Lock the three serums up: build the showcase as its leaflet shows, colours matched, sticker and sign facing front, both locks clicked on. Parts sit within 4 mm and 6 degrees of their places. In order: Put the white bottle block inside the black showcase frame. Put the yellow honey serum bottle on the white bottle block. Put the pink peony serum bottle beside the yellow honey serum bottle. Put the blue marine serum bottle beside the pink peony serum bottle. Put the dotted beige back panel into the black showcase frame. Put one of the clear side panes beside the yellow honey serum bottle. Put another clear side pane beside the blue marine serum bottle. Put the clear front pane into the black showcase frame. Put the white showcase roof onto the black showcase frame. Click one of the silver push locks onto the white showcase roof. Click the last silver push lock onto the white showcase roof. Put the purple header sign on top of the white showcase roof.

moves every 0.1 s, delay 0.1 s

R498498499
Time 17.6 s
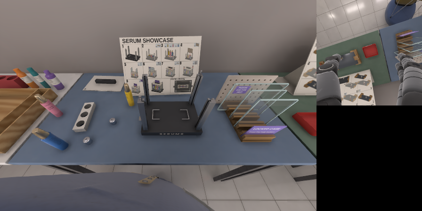C548 R679514298500600500406500535152t500408677i515590678m485590678e629434198 E521548

R498497499
R499492500e503495501
R499485500e504488501
R498479499e504482501
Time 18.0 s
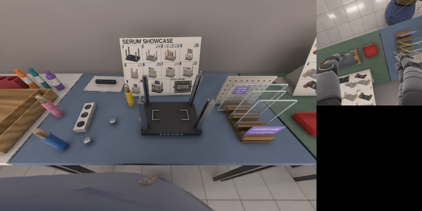C548 R679513298500600500406500535152t500408677i515590678m485590678e629435198 E521548

R498476499e502480501
R498471499e499477503
R498472499e499478503
R498477500e502481502
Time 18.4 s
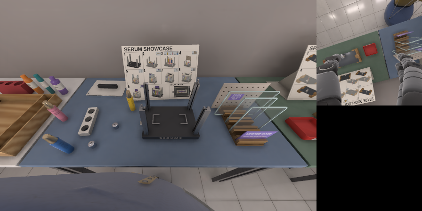C548 R679512298500600500406500535152t500408677i515590678m485590678e628434198 E521548

R498480500e504483501
R499479499e503482501
R499480499e503482501
R498480499e503482501
